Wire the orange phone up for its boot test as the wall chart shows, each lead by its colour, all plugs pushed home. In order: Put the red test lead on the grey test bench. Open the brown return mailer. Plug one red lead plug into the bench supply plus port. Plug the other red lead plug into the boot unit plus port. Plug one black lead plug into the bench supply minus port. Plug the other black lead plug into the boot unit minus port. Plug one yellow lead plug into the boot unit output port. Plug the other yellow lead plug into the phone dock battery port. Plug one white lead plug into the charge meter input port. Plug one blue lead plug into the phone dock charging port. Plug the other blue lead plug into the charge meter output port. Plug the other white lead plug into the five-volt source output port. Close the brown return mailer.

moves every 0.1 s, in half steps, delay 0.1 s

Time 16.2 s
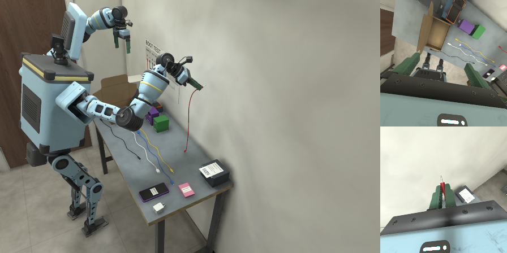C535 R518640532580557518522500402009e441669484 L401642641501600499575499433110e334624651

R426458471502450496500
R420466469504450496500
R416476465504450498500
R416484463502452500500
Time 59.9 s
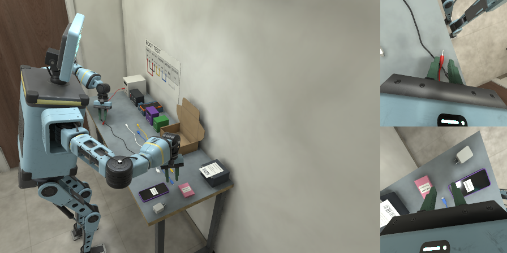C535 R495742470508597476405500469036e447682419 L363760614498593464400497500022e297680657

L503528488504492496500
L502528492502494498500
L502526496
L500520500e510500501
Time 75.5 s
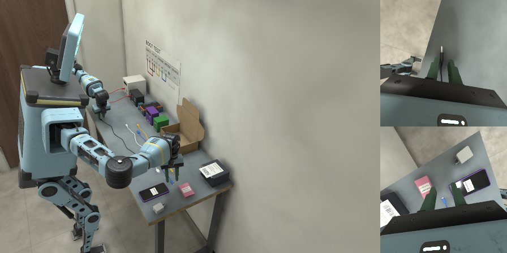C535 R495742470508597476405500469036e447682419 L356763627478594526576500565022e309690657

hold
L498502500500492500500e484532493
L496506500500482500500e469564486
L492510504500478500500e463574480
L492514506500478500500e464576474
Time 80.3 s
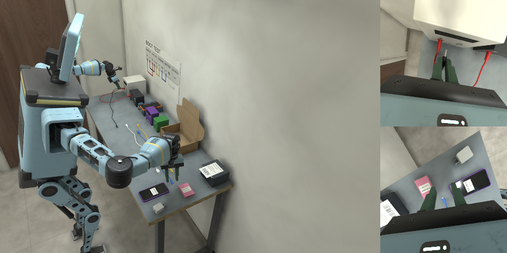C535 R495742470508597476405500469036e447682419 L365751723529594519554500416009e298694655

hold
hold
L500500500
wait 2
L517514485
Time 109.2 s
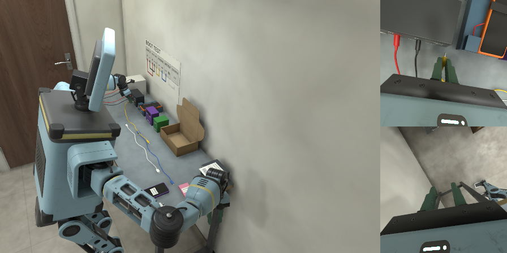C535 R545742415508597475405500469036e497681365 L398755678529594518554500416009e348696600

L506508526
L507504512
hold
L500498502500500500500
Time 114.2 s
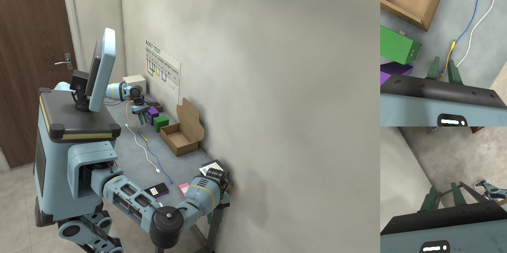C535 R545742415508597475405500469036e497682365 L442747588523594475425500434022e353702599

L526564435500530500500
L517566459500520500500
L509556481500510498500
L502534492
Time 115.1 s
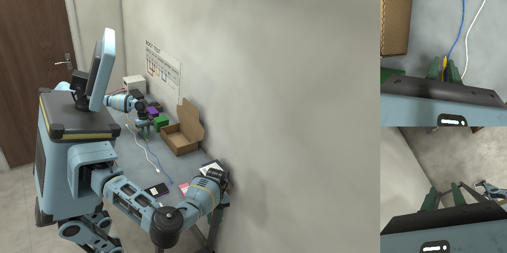C535 R545742415508597475405500469036e497681365 L446762578519594472415501447022e359710597

hold
L492502502498490500500
L486506503498480500500
L488514503500484500500
L492522504500490500500
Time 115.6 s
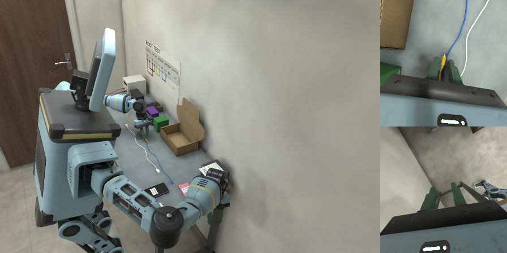C535 R545742415508597476405500469036e497681365 L444763578521594473420500440022e356709597

L498524500
L500518500
hold
hold
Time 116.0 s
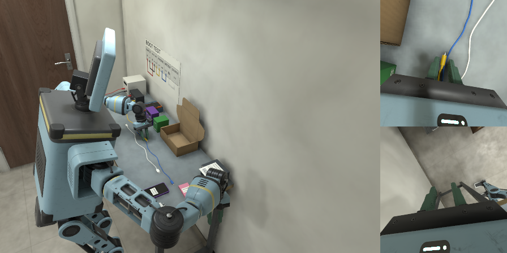C535 R545742415508597475405500469036e497681365 L443768578522594473422500437022e355711596

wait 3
L500504500
L500506500
L500500500
hold
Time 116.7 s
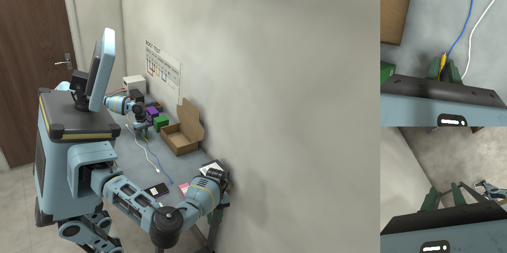C535 R545742415508597476405500469036e497681365 L443768578522594473422500437022e355711596

hold
hold
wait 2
L500500500500500500478
hold
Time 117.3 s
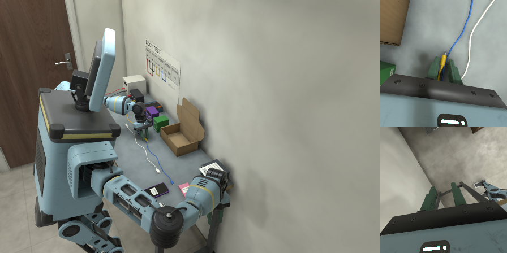C535 R545742415508597475405500469036e497681365 L443768578522594473422500437017e355711596

hold
hold
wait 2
L493466512500498500500
L486434527500492500500
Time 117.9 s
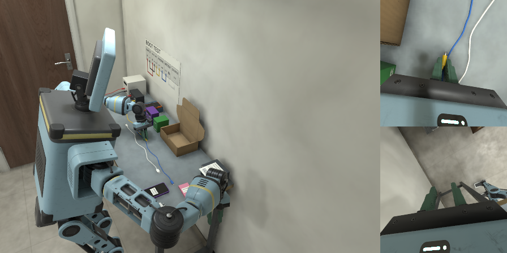C535 R545742415508597475405500469036e497682365 L443767578522594473422500437009e354709596

L475428551500482500500
L462440570498470500500
L453462583498460500500
L448480593498454500500
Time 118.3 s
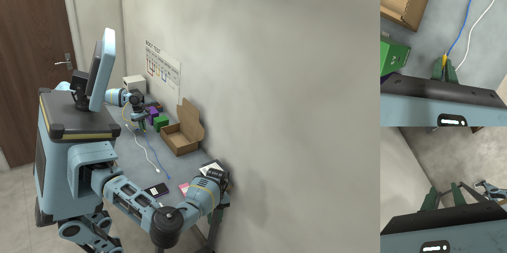C535 R545742415508597476405500469036e497681365 L438754588525594476431500427009e347702598

L446488595500454500500
L444492597500452500500
L444494595500452500500
L446494595500452500500
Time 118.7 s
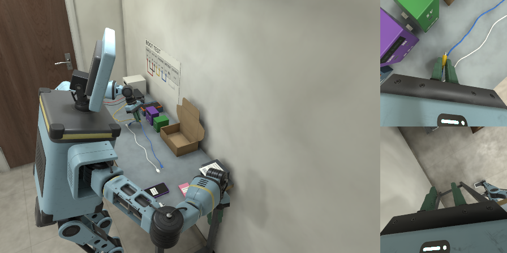C535 R545742415508597476405500469036e497681365 L424750612533593487465500406009e332690597

L446494595500452500500
L444494595500452500500
L444494597502452502500
L444496595500452502500
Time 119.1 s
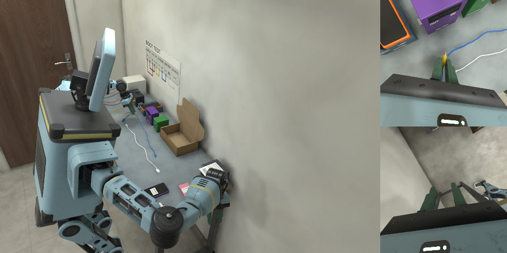C535 R545742415508597476405500469036e497681365 L412748633536593500502500400009e326684595

L444494595500452500500
L444494597502452500500
L454502597502454500500
L470510596502458500500
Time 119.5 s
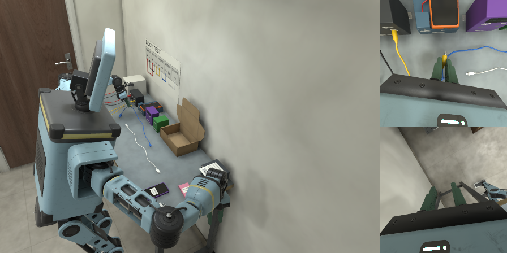C535 R545742415508597476405500469036e497681365 L400747654533593513537500407009e327684595

L497520578502472500500e547540515
L519526553500484500500e553538513
L521518525
hold
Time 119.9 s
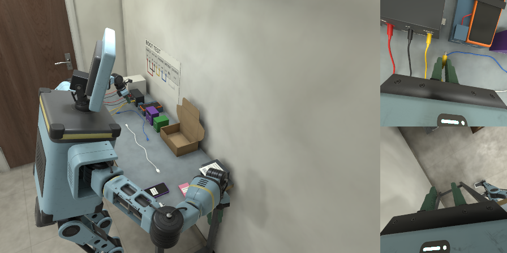C535 R545742415508597475405500469036e497682365 L399751668531593519554499416009e335691598

hold
hold
hold
hold
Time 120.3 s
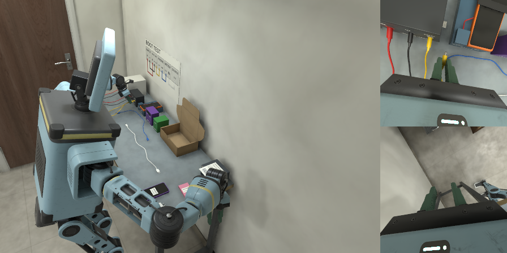C535 R545742415508597475405500469036e497681365 L400752669531593519554500416009e336692598

hold
hold
L513508489
L525518477
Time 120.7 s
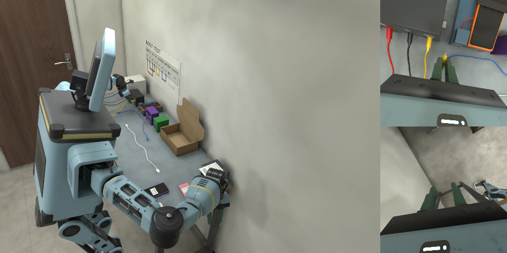C535 R545742415508597475405500469036e497681365 L401752668531593519554500416009e336692598

L530520476502500500500
L529516484
L526512494
L522508503
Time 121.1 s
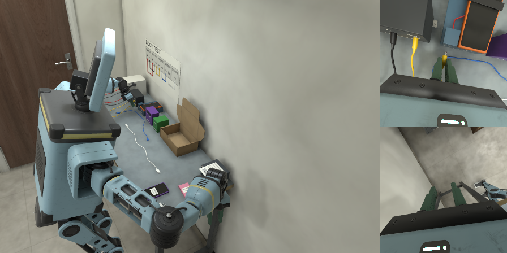C535 R545742415508597475405500469036e497681365 L407756664531593520554500416009e338694598

L512504505
L504500502
hold
hold
hold
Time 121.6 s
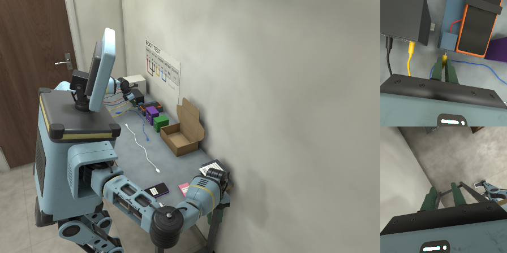C535 R545742415508597475405500469036e497681365 L409756665531593520554500416009e340695598

L504500502
L506500504
L508500506
L508500506
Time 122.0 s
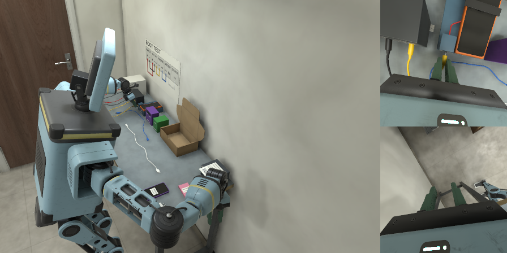C535 R545742415508597475405500469036e497681365 L410756666531593520554500416009e341696599

L510500507
L511500509
L513500509
L515500511
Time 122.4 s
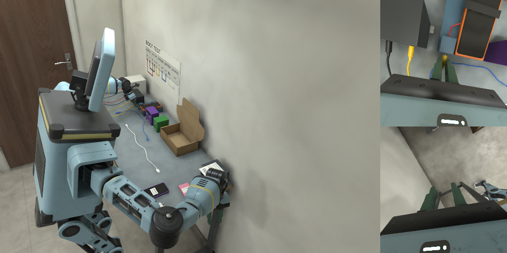C535 R545742415508597476405500469036e497681365 L410756666530594519554500416009e344697599

L517502513
L519502513
L517500511
L502502502502500498500
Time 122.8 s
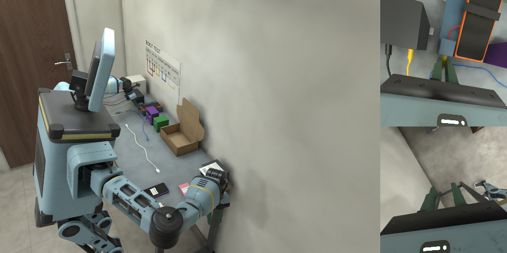C535 R544742415508597476405500469036e497681365 L411756667529594519554500416009e346698599

hold
hold
hold
hold
hold
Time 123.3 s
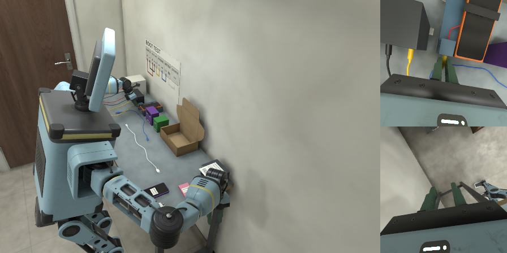C535 R545742415508597476405500470036e497681365 L411756667530593519554500416009e345697599

L502500502500498498513
hold
L500502500
hold
hold
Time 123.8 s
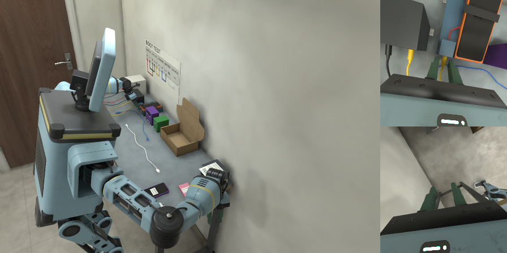C535 R545742415508597475405500470036e497681365 L412757667531593520555500416022e344697599

hold
hold
hold
L495464488500490500500
L490430473500478500500
